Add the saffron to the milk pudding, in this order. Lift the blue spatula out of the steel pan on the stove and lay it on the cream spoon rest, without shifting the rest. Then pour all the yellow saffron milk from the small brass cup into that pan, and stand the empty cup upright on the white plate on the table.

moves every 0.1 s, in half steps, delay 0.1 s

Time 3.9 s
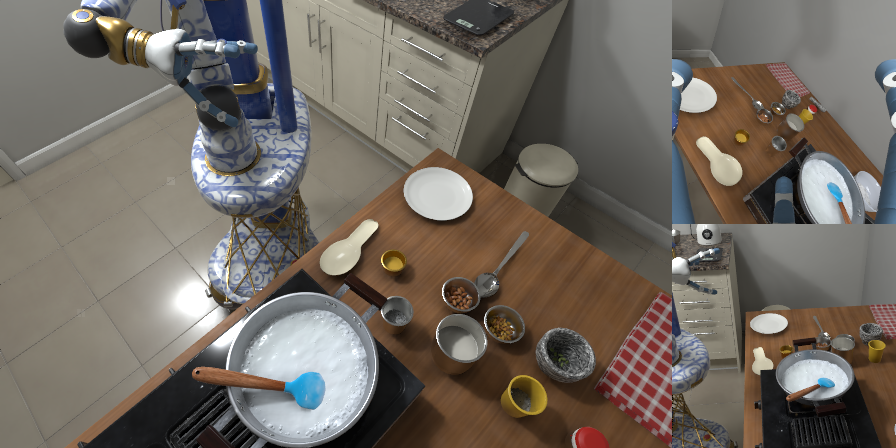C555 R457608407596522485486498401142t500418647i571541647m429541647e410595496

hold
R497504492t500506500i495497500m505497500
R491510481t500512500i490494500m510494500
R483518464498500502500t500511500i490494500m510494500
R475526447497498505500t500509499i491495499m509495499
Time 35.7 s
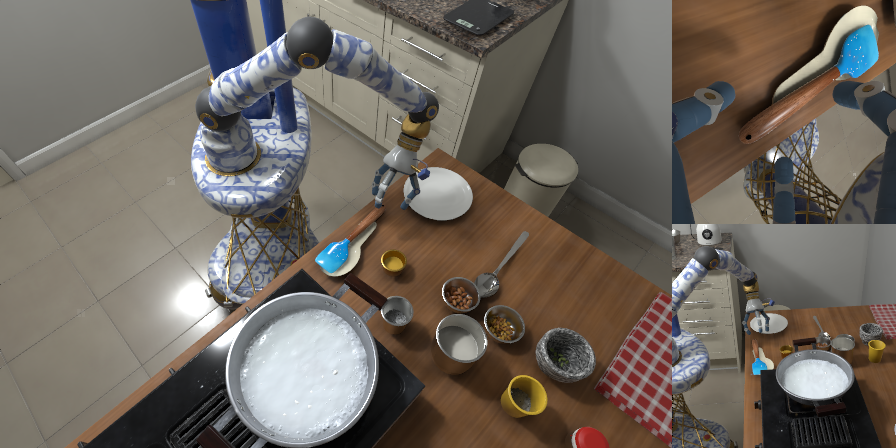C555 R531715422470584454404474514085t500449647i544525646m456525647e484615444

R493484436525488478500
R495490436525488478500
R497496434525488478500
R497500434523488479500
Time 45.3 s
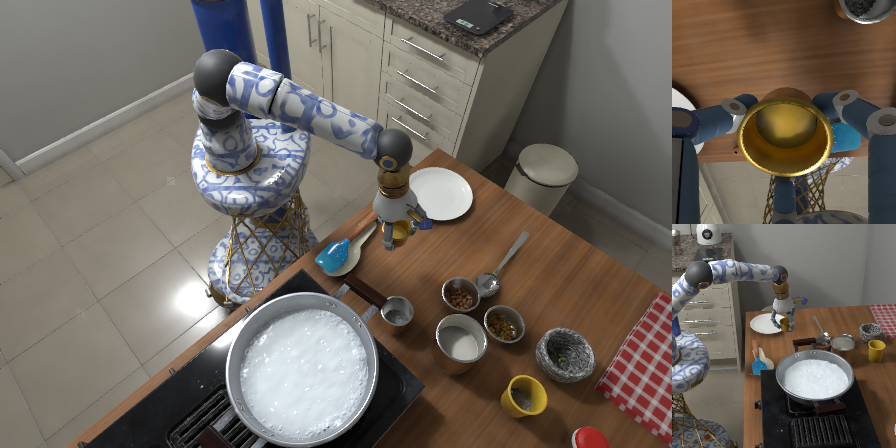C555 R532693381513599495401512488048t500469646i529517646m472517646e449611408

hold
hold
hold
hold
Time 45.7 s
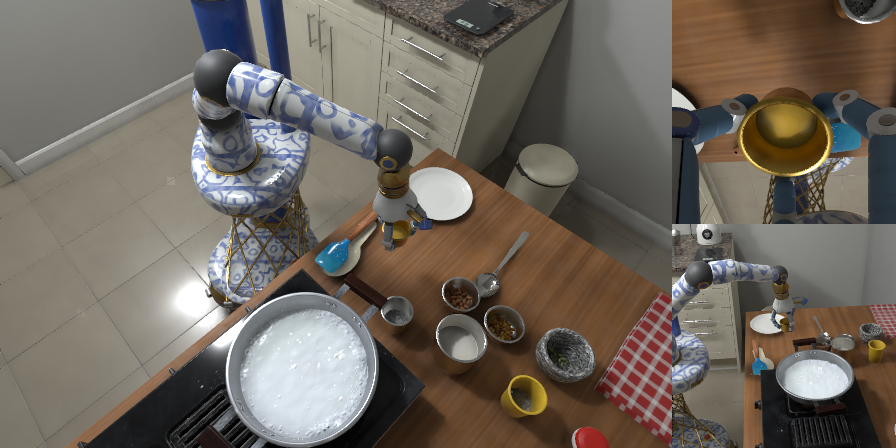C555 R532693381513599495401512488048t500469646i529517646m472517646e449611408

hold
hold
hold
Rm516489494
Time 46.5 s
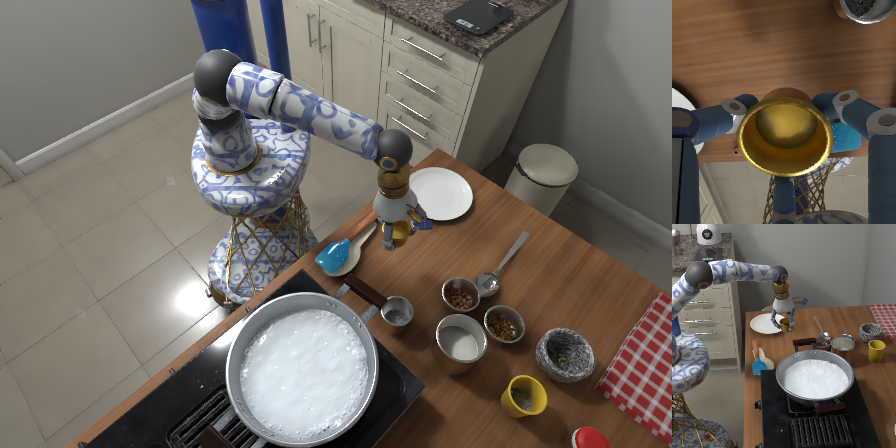C555 R532693381513599495401512488048t500469646i528517646m472516646e449611408

hold
hold
hold
hold
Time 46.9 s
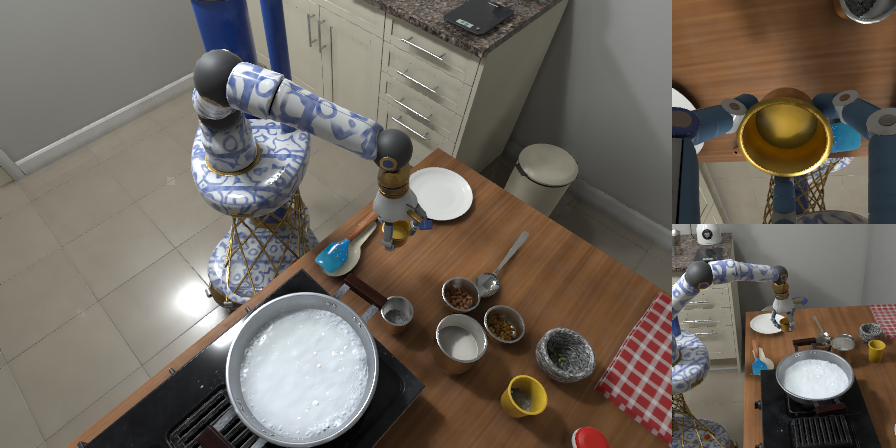C555 R532693381513599495401512488048t500469646i528517646m472516646e449611408

hold
hold
hold
hold
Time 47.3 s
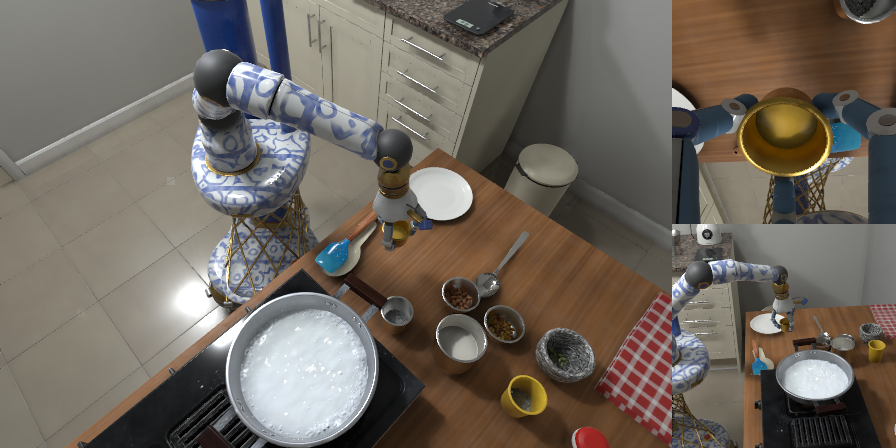C555 R532693381513599495401512488048t500469646i528517646m472516646e449611408

hold
hold
hold
hold
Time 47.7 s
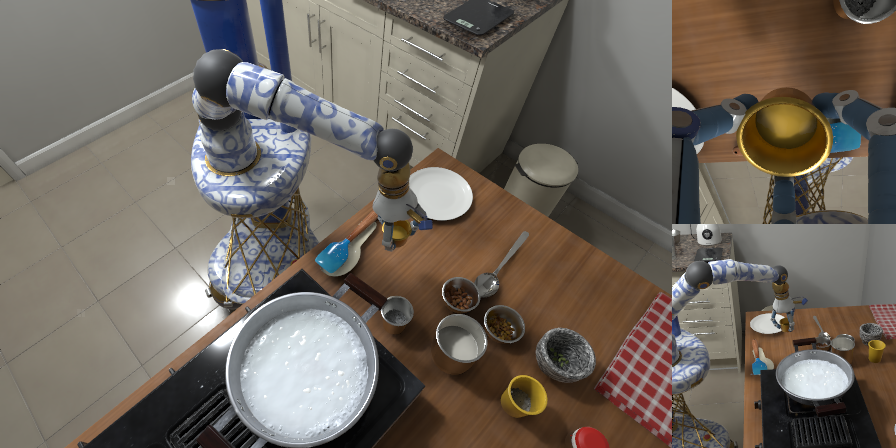C555 R532693381513599495401512488048t500469646i528517646m472516646e449611408

hold
hold
hold
hold
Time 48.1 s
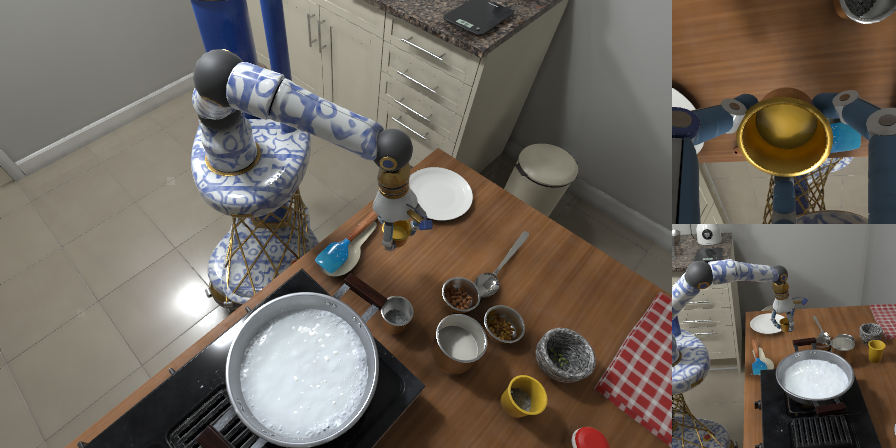C555 R532693381513599495401512488048t500469646i528517646m472516646e449611408

hold
hold
hold
hold
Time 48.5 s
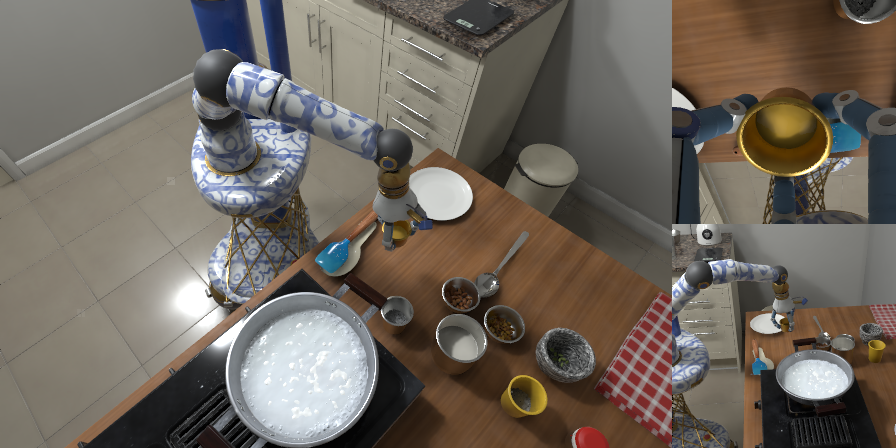C555 R532693381513599495401512488048t500469646i528517646m472516646e449611408

hold
hold
hold
hold
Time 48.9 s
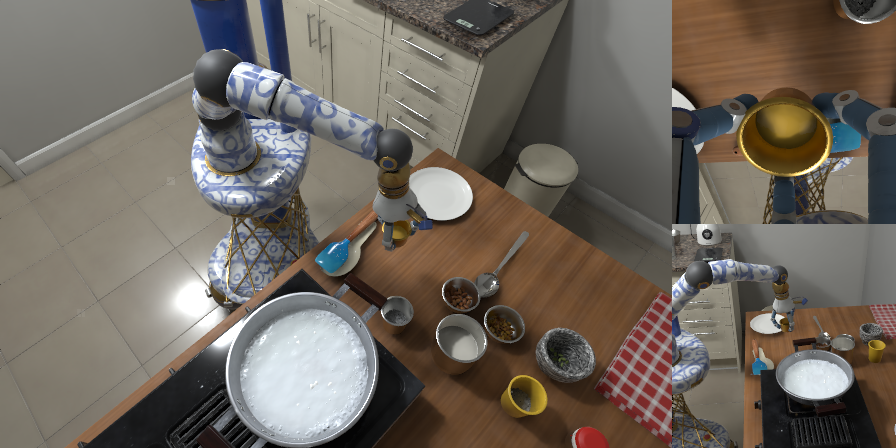C555 R532693381513599495401512488048t500469646i528517646m472516646e449611408

hold
R498484498
R495466495t500512496i484490493m517490493
R490446487
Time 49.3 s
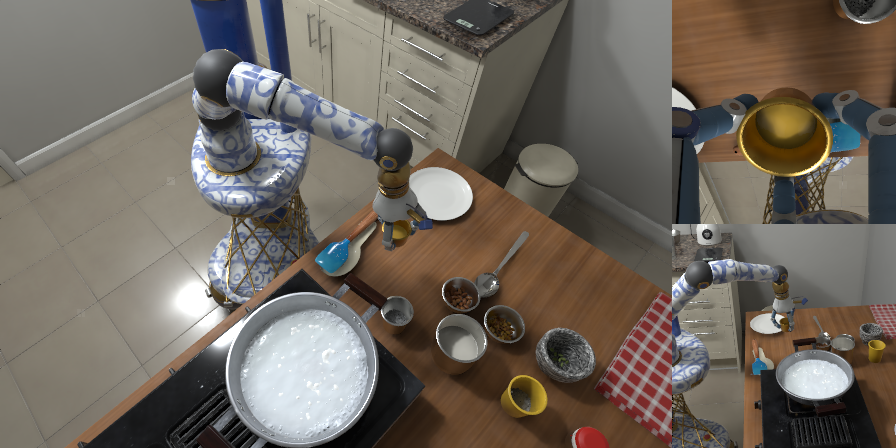C555 R532692381513599495401512488048t500469646i528517646m472516646e448611408

R484434474
R472432455498498502500e481502491
R459440439499498504500e477508481
R449454422499496504500e479510481
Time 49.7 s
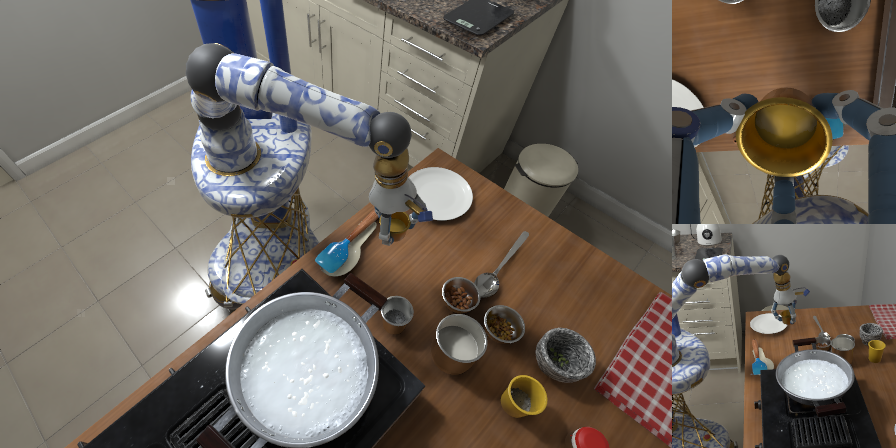C555 R528679375512599494401511488048t500469646i528517646m472516646e445610409

R444470417498494502500
R442484413498492502500
R442492413498492502500
R444498413500492500500
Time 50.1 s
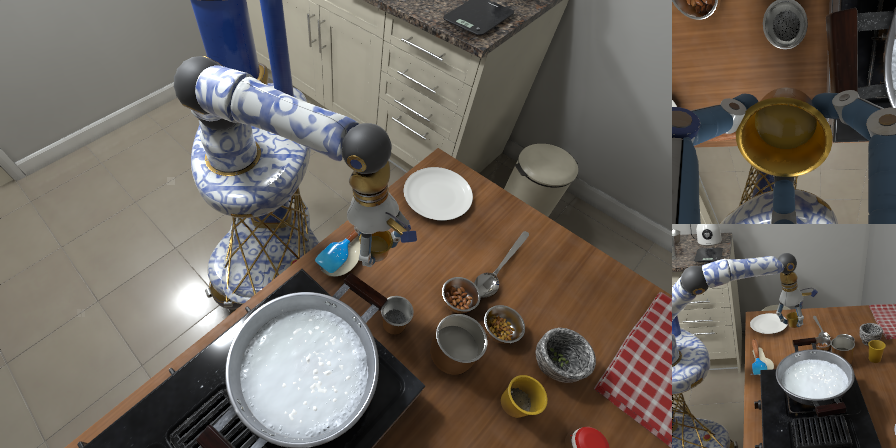C555 R516671357511599494402509483048t500469646i528517646m472516646e440613404

R443500411500494500500
R442504413498494500500
R442510415498492500500
R442514413498492500500
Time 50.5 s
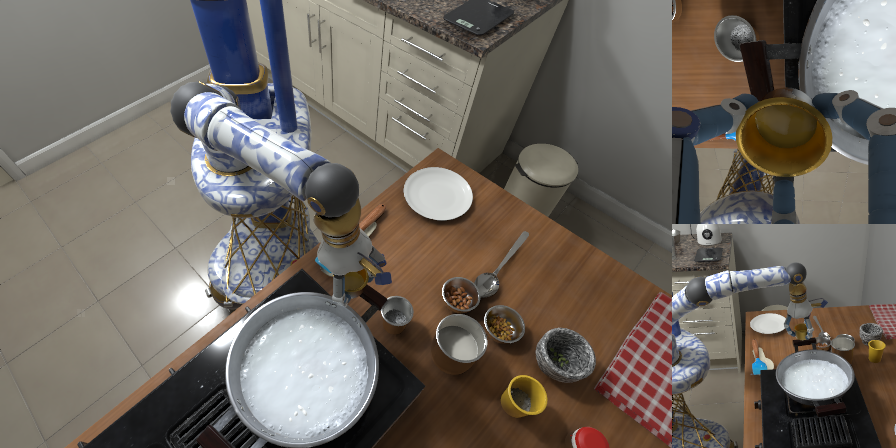C555 R504671338511599495403509478048t500469646i528517646m472516646e438620396

R444520413498494502500
R444524417494494503500
R449528422486492504500
R455526434477494507500
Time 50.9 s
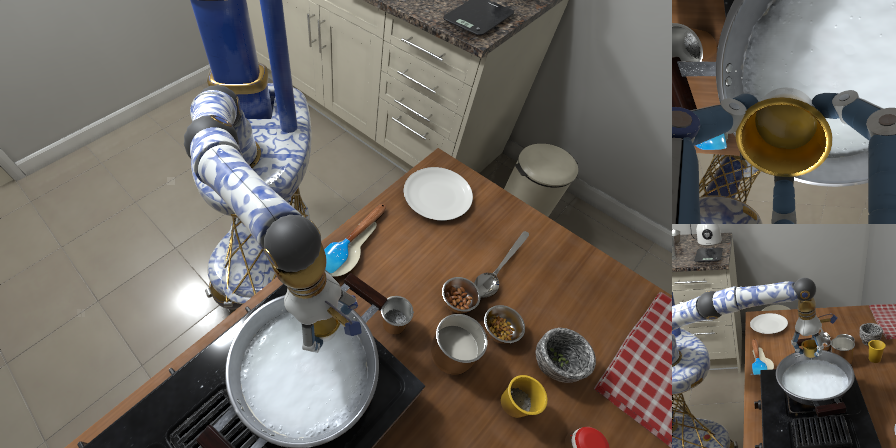C555 R491675319511599494404509472048t500469646i528517646m472516646e443633389

R464520446471496508500
R472514457465498507500
R479512467463500507500
R490506483463500507500
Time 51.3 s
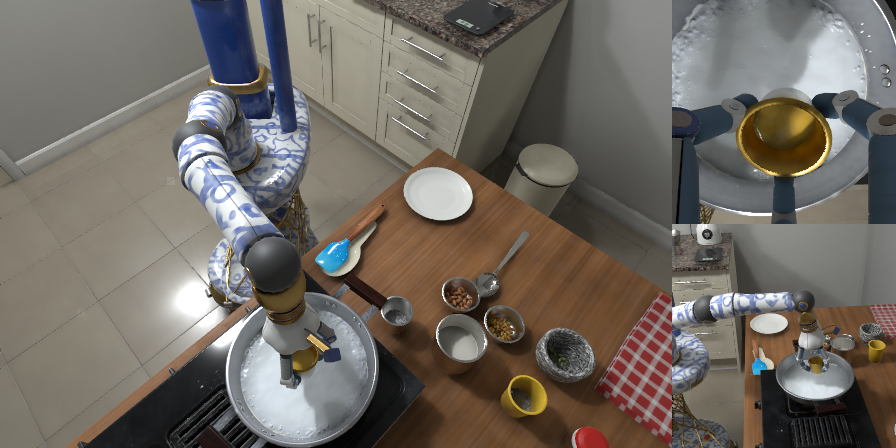C555 R482680305506597475405498468048t500469646i528517646m472516646e435631389

R500500498463498507500t500514495i485491494e473436540
R503498506463500507500
R503500508465500507500e502444546
R503500506469500506500
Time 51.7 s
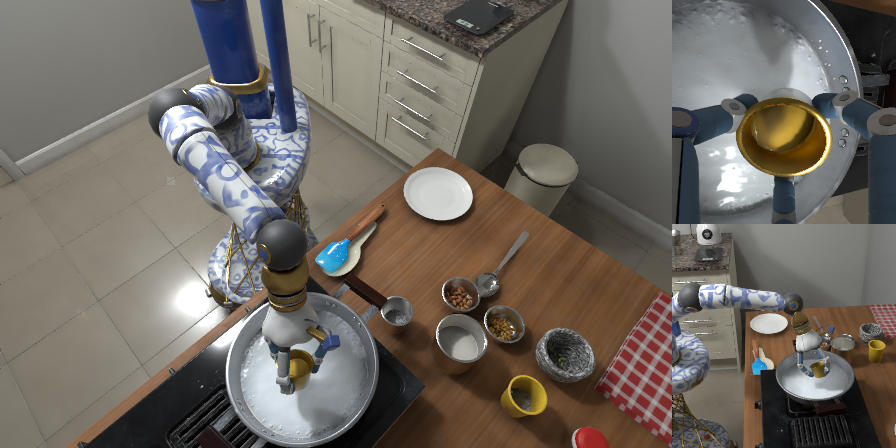C555 R481681302501586449406483471048t500469646i528517646m472516646e429619396

R501500506473500506500
R501500506473500506500
R501500504473500506500
R503500506473500506500
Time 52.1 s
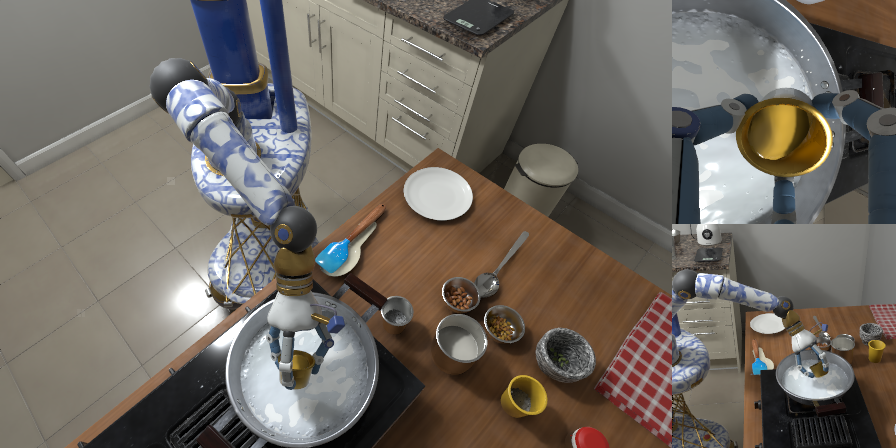C555 R481681303497572431407473476048t500469646i528517646m472516646e432611404

R501502506473500506500
R501500506475500506500
R501498506475500506500
R501496504473500508500
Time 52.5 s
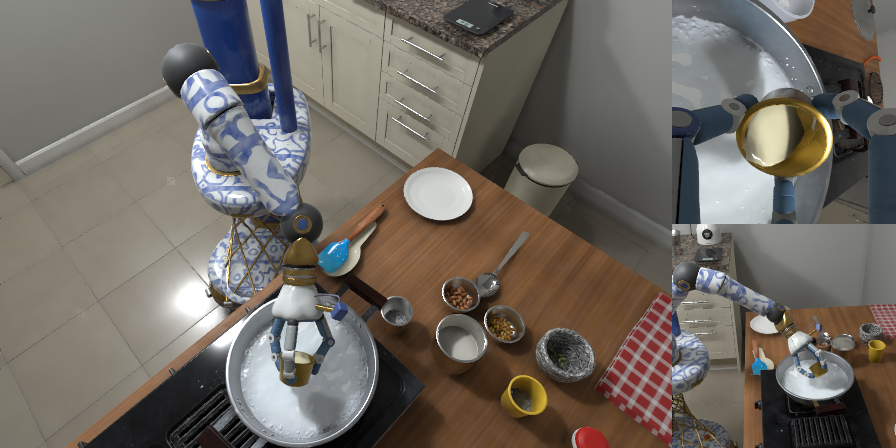C555 R481681303495557418408465482048t500469646i528517646m472516646e437608408

R501496504473500508500
R501494506473502506500
R503492506473502506500
R501488506473500506500
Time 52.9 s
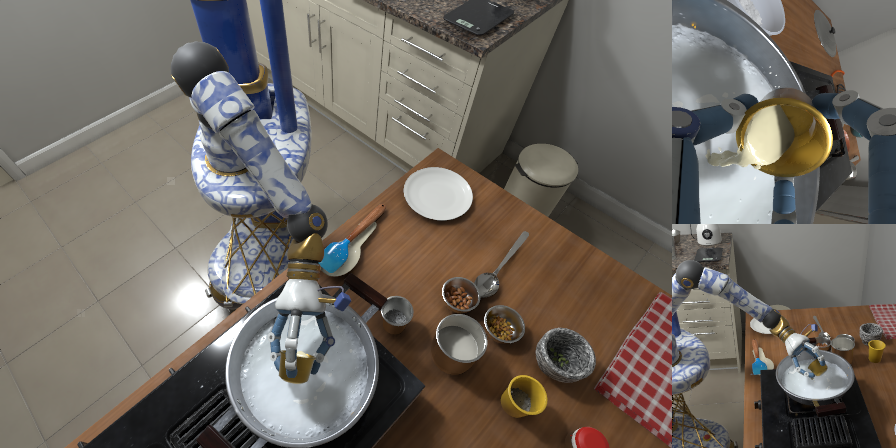C555 R481680304492538408410458490048t500469646i528517646m472516646e441608409

R501486506473500506500
R501484506473500506500
R501482506473500506500
R501478506471500506500
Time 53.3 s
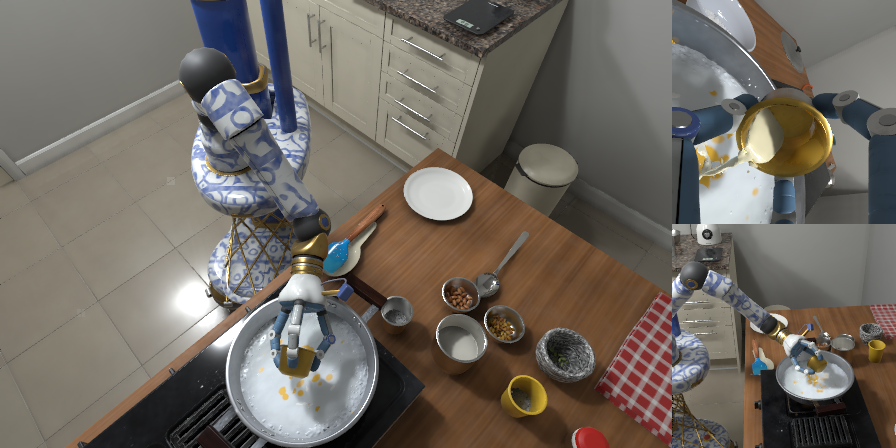C555 R481676305491518402412453499048t500469646i528517646m472516646e444610407

R501476506471500506500
R501472508469500508500
R501464508467502509500
R501460508467502507500
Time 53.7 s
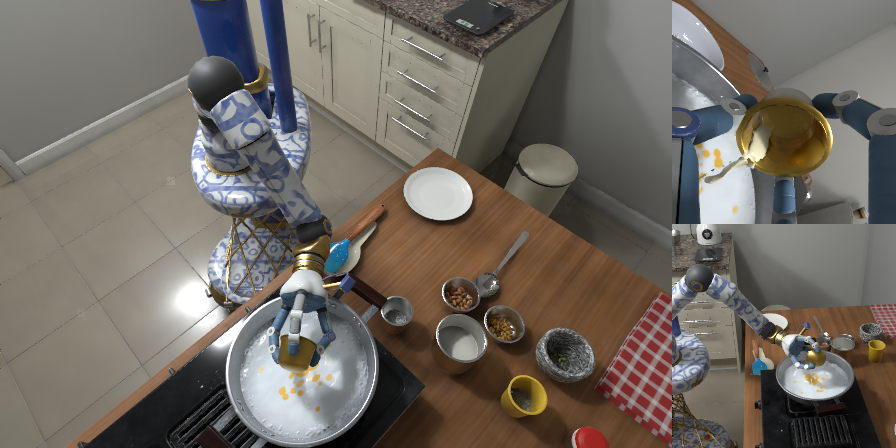C555 R482670307491495400414450510048t500469646i528517646m472516646e447613406

R501458508465500507500
R501462508467500507500
R503466508473500508500
R501474506478500505500
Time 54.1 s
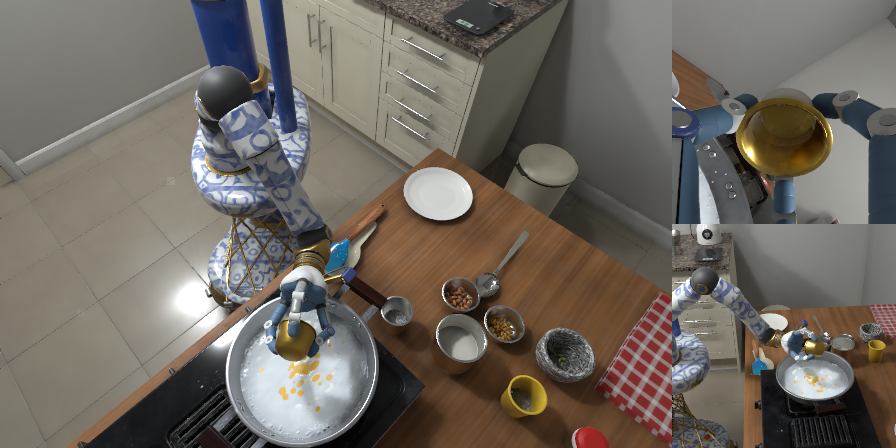C555 R482660309492470405417450523048t500469646i528517646m472516646e450617404

R499482504486500502500
R500490500492500501500
hold
R500500500
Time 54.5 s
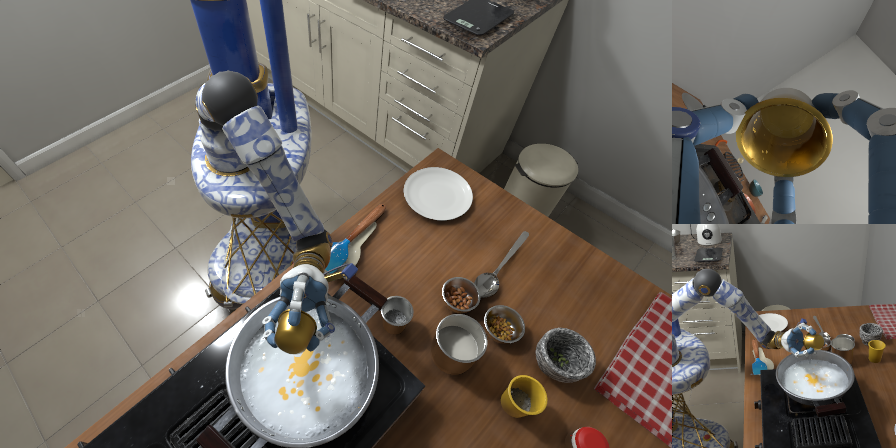C555 R482656310493459409418450528048t500469646i528517646m472516646e452618403

hold
hold
hold
hold
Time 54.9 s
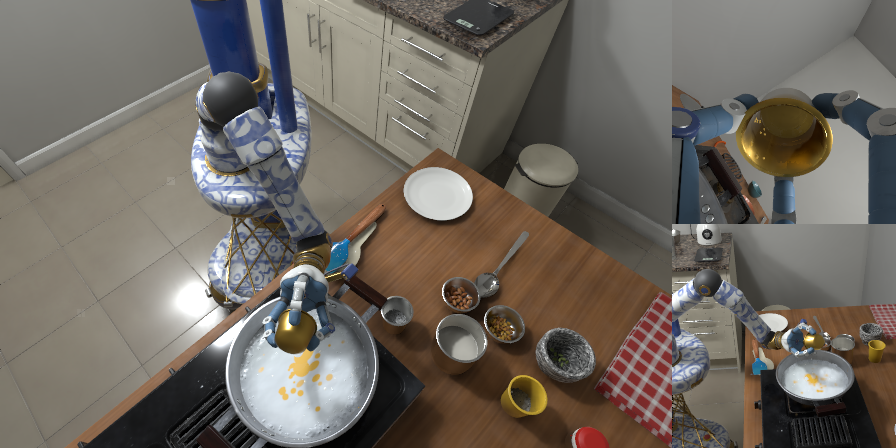C555 R482656310493459409418450529048t500469646i528517646m472516646e452618403

hold
hold
hold
hold
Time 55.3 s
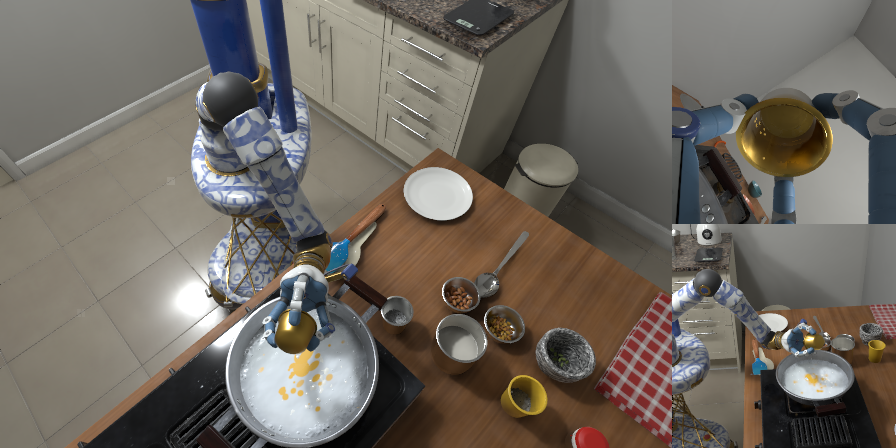C555 R482656310493459409418450529048t500469646i528517646m472516646e452618403

hold
hold
hold
hold
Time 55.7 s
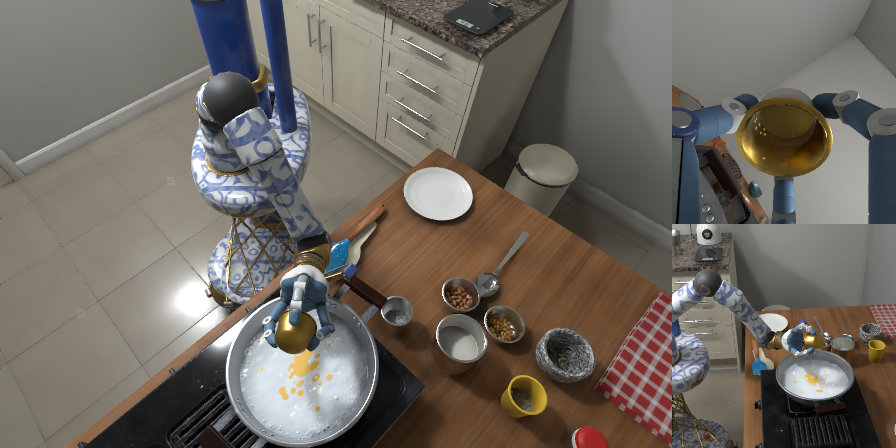C555 R482656310493459409418450529048t500469646i528517646m472516646e452618403

hold
hold
hold
hold
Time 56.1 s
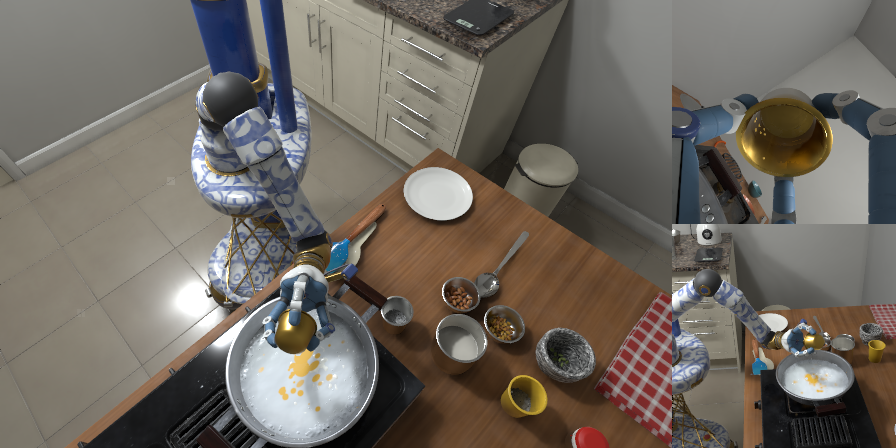C555 R482656310493459409418450529048t500469646i528517646m472516646e452618403

hold
hold
hold
hold
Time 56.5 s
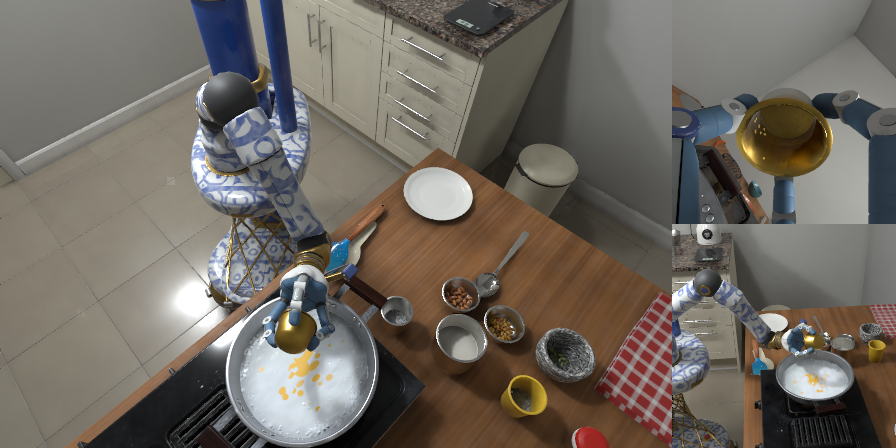C555 R482656310493459409418450529048t500469646i528517646m472516646e452618403

hold
hold
hold
hold
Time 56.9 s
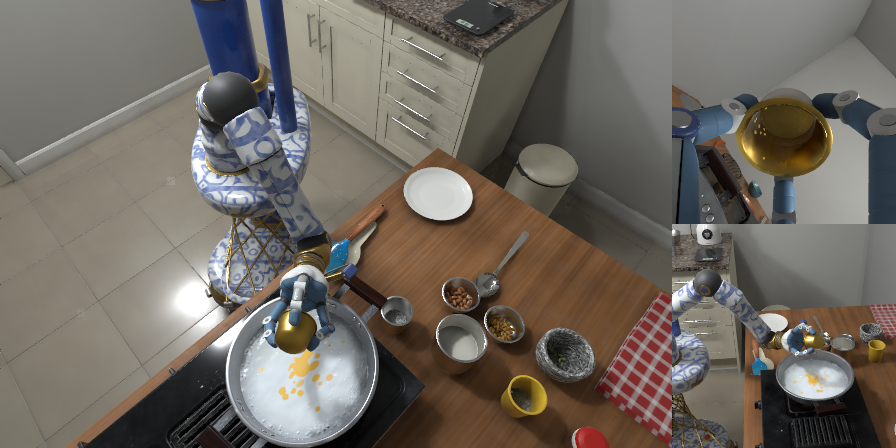C555 R482656310493459409418450529048t500469646i528517646m472516646e452618403

hold
hold
hold
hold
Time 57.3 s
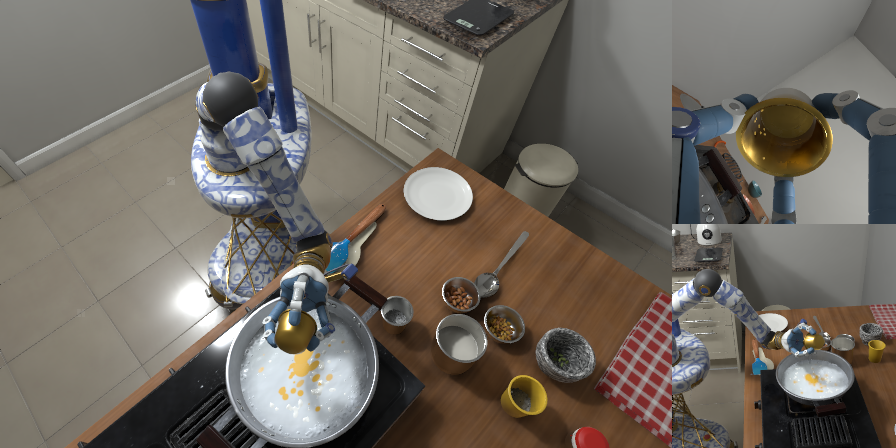C555 R482656310493459409418450529048t500469646i528517646m472516646e452618403

hold
hold
hold
hold
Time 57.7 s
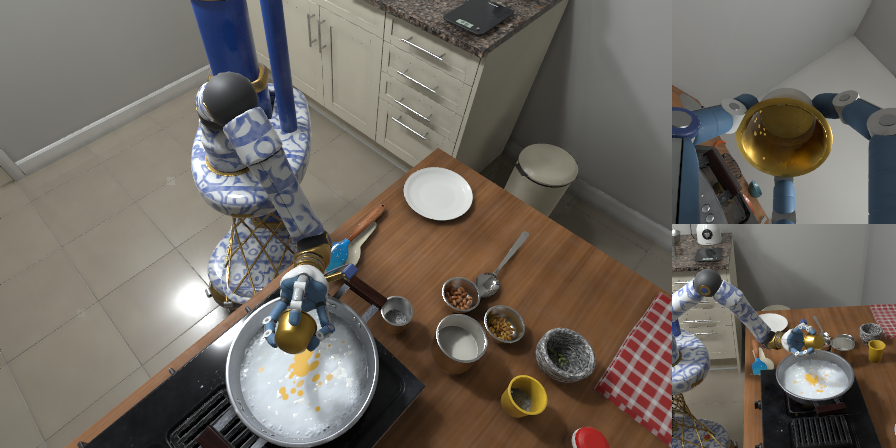C555 R482656310493459409418450529048t500469646i528517646m472516646e452618403

hold
hold
hold
hold
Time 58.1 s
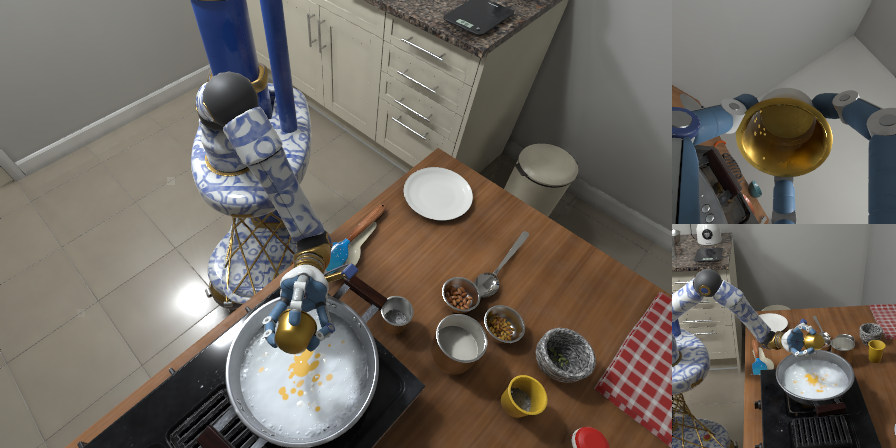C555 R482656310493459409418450529048t500469646i528517646m472516646e452618403

hold
hold
hold
R505500509506500499500
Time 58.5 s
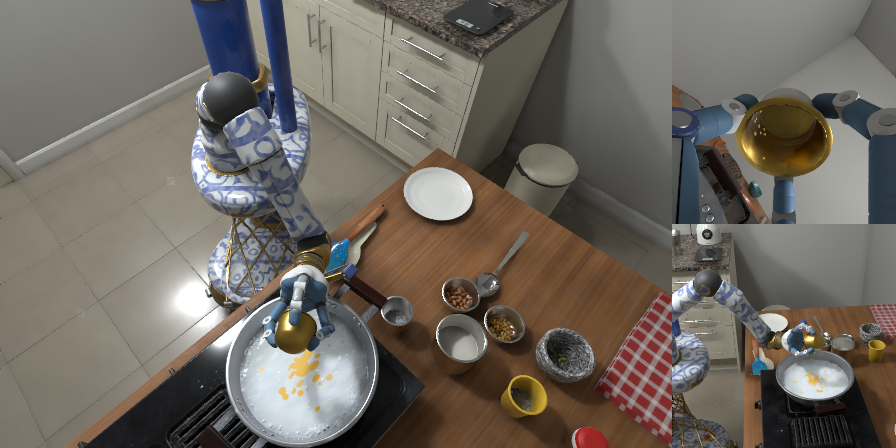C555 R482656310493459409418450529048t500469646i528517646m472516646e452618403

R513500520512500498500
R523498535518500496500
R533500546525502492500
R538500557531502492500
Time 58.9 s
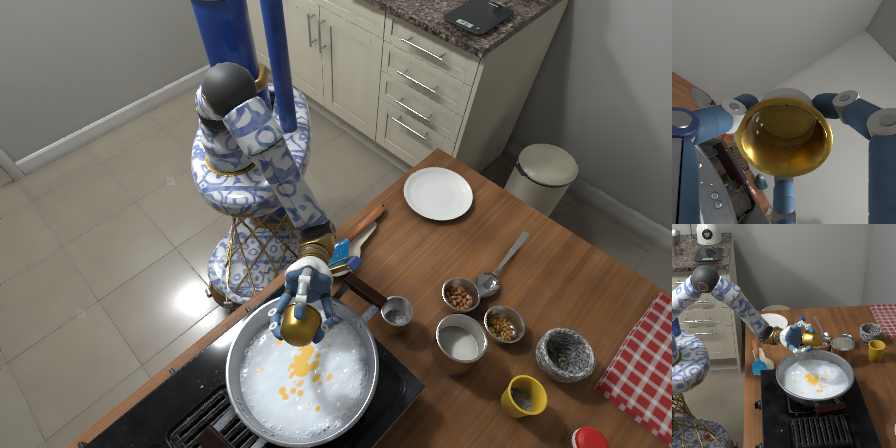C555 R485656314492467406417450524048t500469646i528517646m472516646e452614406

R543502565533502491500
R546502568535500491500
R548502568535500491500
R545502566535502491500
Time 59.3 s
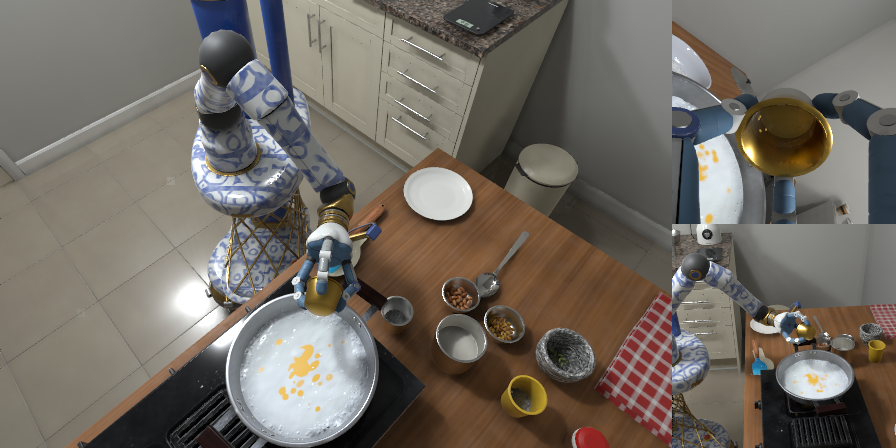C555 R494658327490491401414450513048t500469646i528517646m472516646e451605417

R548504568537502491500
R548504568537500491500
R548506568535500491500
R548510568535502491500
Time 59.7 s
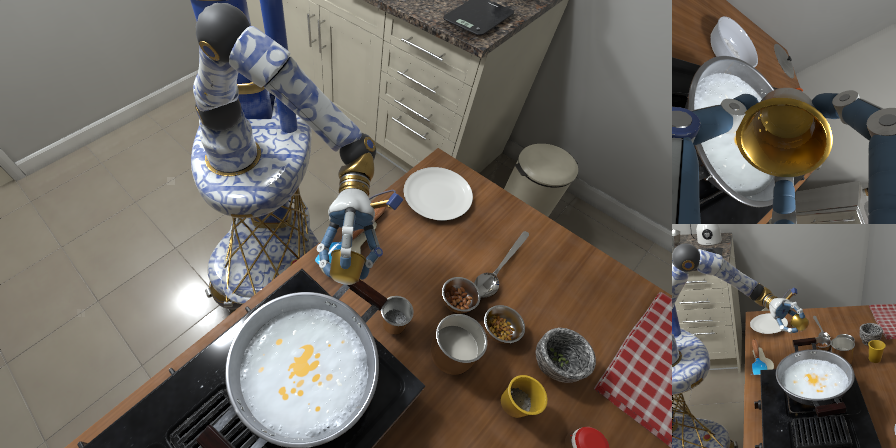C555 R504660343490519402411454500048t500469646i528517646m472516646e450599426

R548512568535502491500
R546514568535500491500
R546516570537500491500
R548520568537502491500e507506493
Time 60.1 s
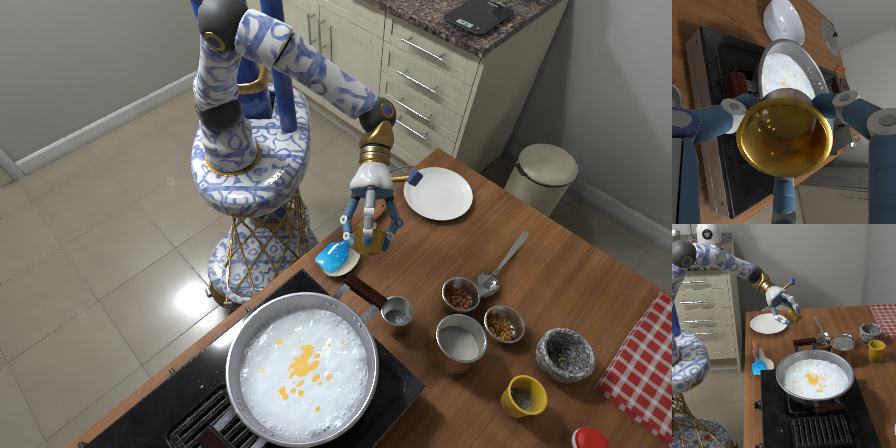C555 R515663358492544411408461489048t500469646i528517646m472516646e450598430

R548524568535502491500e512510486
R548526568535502491500
R548528570535500491500
R548530570535500491500
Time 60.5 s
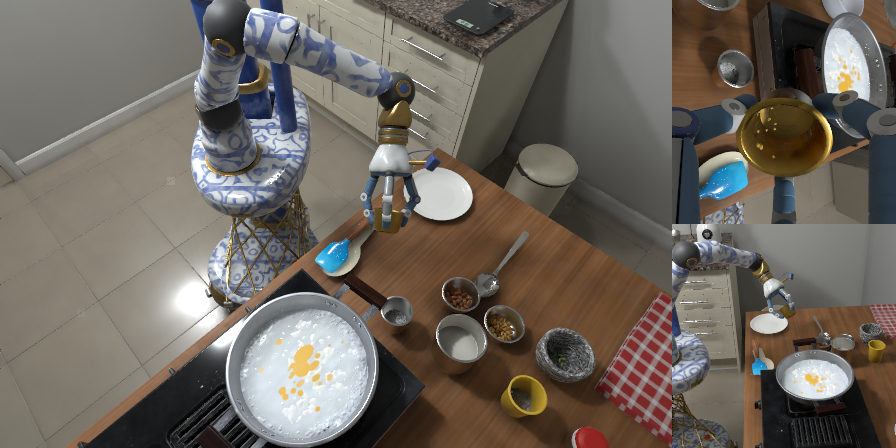C555 R526669375494567426406472481048t500469646i528517646m472516646e453600428

R548534570537502491500
R550538572537502491500
R551542574535500491500
R551542574533500489500
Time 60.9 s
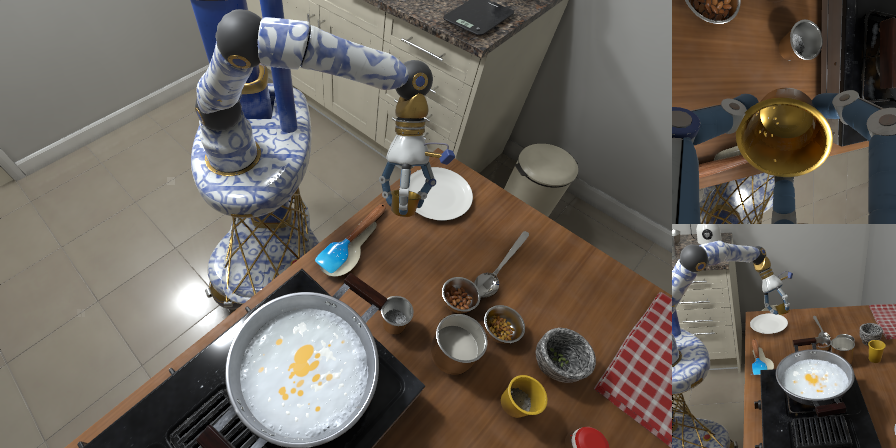C555 R537677391499585447404484476048t500469646i528517646m472516646e459604425

R553544574535502489500
R550544572533502491500
R550546572531500492500
R551548574529500492500
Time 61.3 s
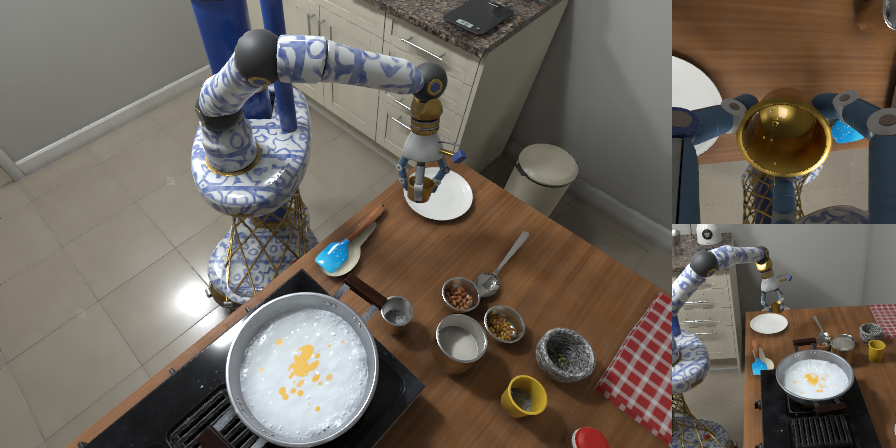C555 R548687408505595470404496474048t500469646i528517646m472516646e466611421

R550550572527502492500
R548554570524500495500
R546558570520500495500
R543564567
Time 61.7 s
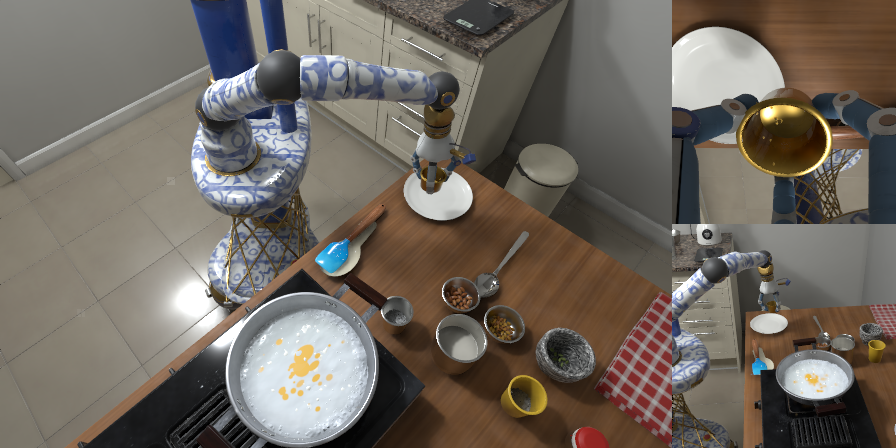C555 R559699425509599490404506474048t500469646i528517646m472516646e475620419

R541570561
R535568552
R528560541
R518546530
